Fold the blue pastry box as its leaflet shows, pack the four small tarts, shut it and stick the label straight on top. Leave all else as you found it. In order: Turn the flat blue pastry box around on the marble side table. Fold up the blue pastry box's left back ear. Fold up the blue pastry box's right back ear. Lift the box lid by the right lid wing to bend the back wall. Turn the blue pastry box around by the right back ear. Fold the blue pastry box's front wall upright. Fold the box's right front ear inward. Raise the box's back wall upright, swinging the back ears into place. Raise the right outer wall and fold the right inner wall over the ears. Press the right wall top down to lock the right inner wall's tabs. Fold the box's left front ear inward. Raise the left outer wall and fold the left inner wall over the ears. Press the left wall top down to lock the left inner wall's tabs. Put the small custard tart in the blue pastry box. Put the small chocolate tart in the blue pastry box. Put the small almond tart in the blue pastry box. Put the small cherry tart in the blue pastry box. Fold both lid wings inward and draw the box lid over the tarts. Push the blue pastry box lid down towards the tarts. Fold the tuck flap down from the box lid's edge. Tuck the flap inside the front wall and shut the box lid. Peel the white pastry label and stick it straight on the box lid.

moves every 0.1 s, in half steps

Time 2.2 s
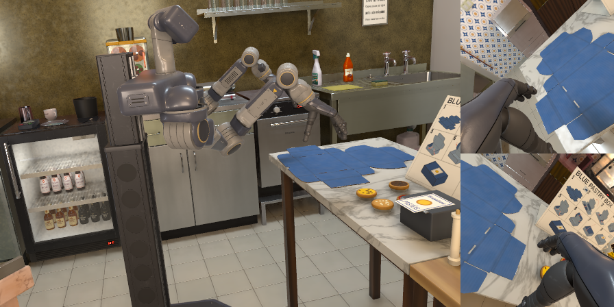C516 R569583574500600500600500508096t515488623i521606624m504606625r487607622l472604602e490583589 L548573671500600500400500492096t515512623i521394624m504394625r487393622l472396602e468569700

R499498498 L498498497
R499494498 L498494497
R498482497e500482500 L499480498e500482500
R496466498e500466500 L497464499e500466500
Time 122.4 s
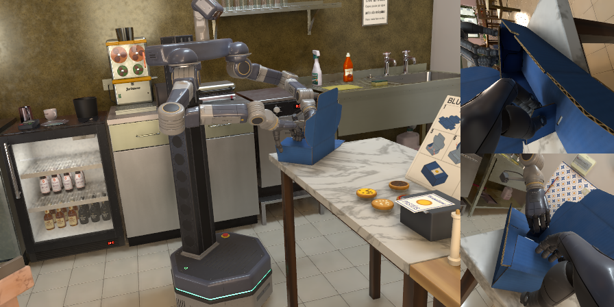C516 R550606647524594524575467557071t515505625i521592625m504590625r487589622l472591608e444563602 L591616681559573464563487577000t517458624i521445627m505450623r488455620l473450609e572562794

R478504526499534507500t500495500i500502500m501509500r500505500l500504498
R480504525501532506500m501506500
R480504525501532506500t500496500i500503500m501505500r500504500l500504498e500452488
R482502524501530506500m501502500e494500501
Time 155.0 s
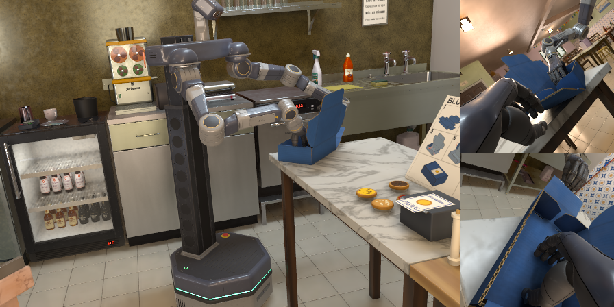C516 R565622659501600500563500577058t515510624i521583625m504583625r487583621l473585609e477579614 L612615724474571434527571565012t515467624i521439625m504441625r487441622l472440610e575557790

Lt500496500i500504500
Lt501491497i500503499m500503499
Lt502483494i500508497m500505498
L498498497502502499500t500498500i500501500m500501500
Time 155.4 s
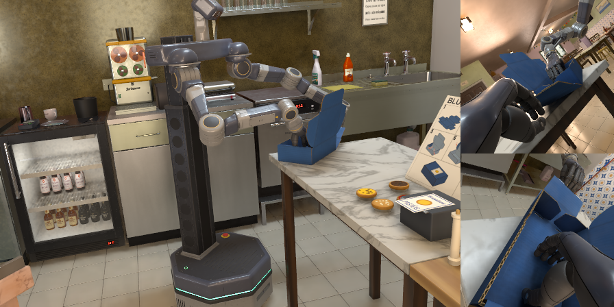C516 R565622659501600500563500577058t515511624i521583625m504583625r487583621l473585609e477579614 L613616724474570434527571565000t516457622i521445624m504444624r487443622l473440610e575559789

L484494477500510500500t500495499i500503500m500501500
Rm500504502 L470486455500518500500t500503501i500500501m500499500
Rt500504501 L469468453500518500500t500506502i500498501m500498501e514470485
L474452462500514500500r500499500
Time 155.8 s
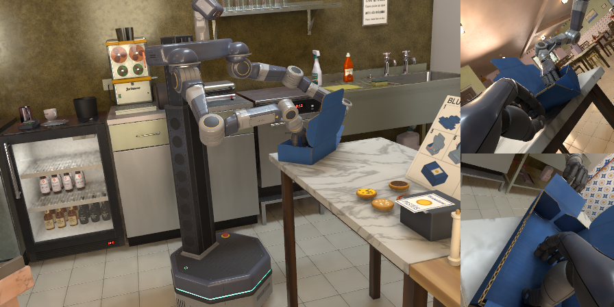C516 R565622659501600500563499577058t515510624i521583625m504583625r487583621l473585609e477579614 L608613717467571437534571562000t515459623i521444625m504445624r487443622l473440610e578556786

L476446465500512500500m500497501
L475450464500510500500t500503501i500498500m500497501r500499500l500499500
L469454458500510500500
L466462453500510500500t500505500i500496500m499494500r500496500l500496500
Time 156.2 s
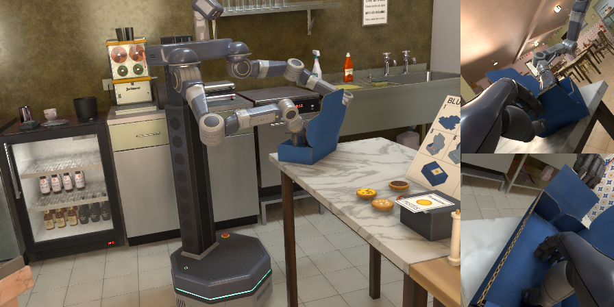C516 R565622659501600500564500577057t515510625i521583625m504583626r487583621l473585609e477579614 L602602709462571441539571559007t515464625i521442625m504442625r487442622l473439610e579547787

Rt499504499 L464472449500510500500m499494500
Rm499505501 L462484446500510500500i500497500m499494500
L459496445t500507500i500494500m500490500r500494500l500494500e509492479
L461508448500504500500t500504500i500496500m500492500r500496500l500496500e505498481
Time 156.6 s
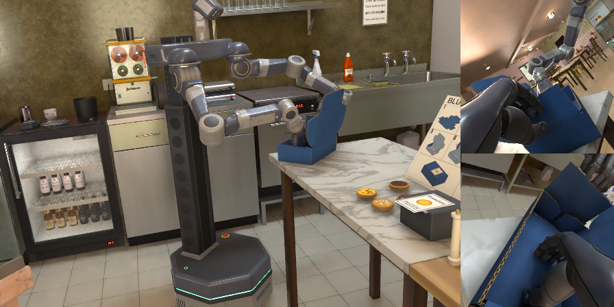C516 R565622659501600500563499577058t515510624i521583625m504583625r487583621l473585609e477579614 L593598697458571443543570557018t515469624i521437625m503435625r487437622l473435610e581544783

Rt500505500 L470520460502502496500t500511500i500489500m501485500r500489500l500490500e505500481
L480528472508500493500t500504500i500496500m501492500r500496500l500496500e504500486
L487530485516500488500t500510500i500489500m501486500r500490500l500489499e505486488
Rm500504501 L491528489524500482500t500504500i500494500m500495500r500496500l500495499e505464488
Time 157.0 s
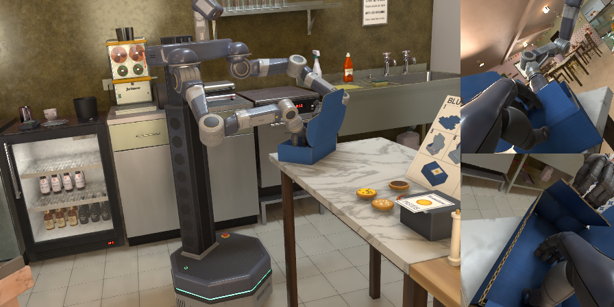C516 R565622659501600500563499577058t515511624i521583625m504583625r487583621l473585609e477579614 L588603691461576449547564561038t515478624i521428625m504421625r487428622l472426610e582542780

Ri499500501 L495524491528500477500t500505500i500493500m500500501r500495500l500495500
L497522495528500477500t500501500i500499500m500507501r501500500l500501500
L494524494528498477500l500501500
L494526494528498480500i500503500m500507499r500501500
